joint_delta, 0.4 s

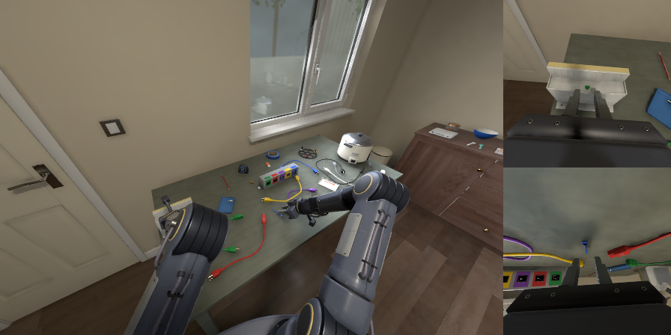R joints 43 45 9 93 56 26 55, 553 -380 53, 61 36 -71, -51 86 0, 28. L joints -51 72 -61 98 145 11 79, 643 141 128, 75 16 -64, 21 -98 -1, 26. Torso joints 524. Base. Camera 56 -31 773, 76 -27 -60, -33 -94 0

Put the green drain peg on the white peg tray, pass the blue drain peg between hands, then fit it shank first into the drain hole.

R480514497486502483515500 L526500511466447490543500
